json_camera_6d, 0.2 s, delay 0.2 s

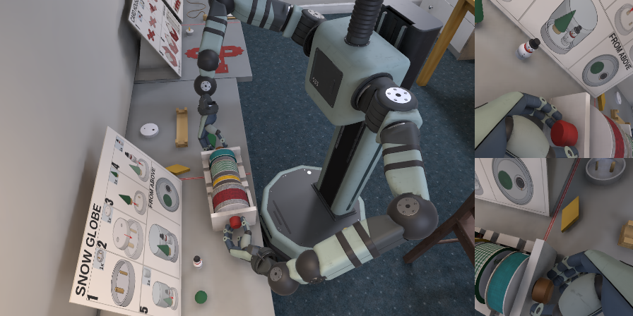R -58 -29 1025, 63 77 -1, -68 56 47, 38, tips 12 15 105, 18 66 106, 3 65 105, -10 62 102. L -3 179 861, -17 -77 61, 69 -54 -49, 37, tips 13 -14 104, 20 -64 105, 5 -62 105, -8 -35 49. Base. Camera 839, 0 -63 -77
{"right": {"position": [-0.058, -0.029, 1.025], "rotation": [-0.371, 0.295, -0.880, -0.680, 0.560, 0.474], "gripper": 0.038, "thumb": [0.012, 0.015, 0.105], "index": [0.018, 0.066, 0.106], "middle": [0.003, 0.065, 0.105], "ring": [-0.010, 0.062, 0.102]}, "left": {"position": [-0.003, 0.179, 0.861], "rotation": [-0.705, -0.340, -0.622, 0.688, -0.539, -0.486], "gripper": 0.037, "thumb": [0.013, -0.014, 0.104], "index": [0.020, -0.064, 0.105], "middle": [0.005, -0.062, 0.105], "ring": [-0.008, -0.035, 0.049]}, "base": [0.000, 0.000, 0.000]}

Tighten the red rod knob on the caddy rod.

{"right": {"position": [-0.056, -0.030, 1.027], "rotation": [-0.034, 0.124, -0.992, -0.952, 0.299, 0.070], "gripper": 0.041, "thumb": [0.012, 0.013, 0.105], "index": [0.018, 0.066, 0.106], "middle": [0.003, 0.066, 0.105], "ring": [-0.010, 0.065, 0.102]}, "left": {"position": [-0.005, 0.178, 0.860], "rotation": [-0.976, 0.043, -0.213, 0.136, -0.643, -0.754], "gripper": 0.041, "thumb": [0.013, -0.012, 0.104], "index": [0.020, -0.066, 0.105], "middle": [0.005, -0.065, 0.105], "ring": [-0.008, -0.034, 0.055]}, "base": [0.000, 0.000, 0.000]}
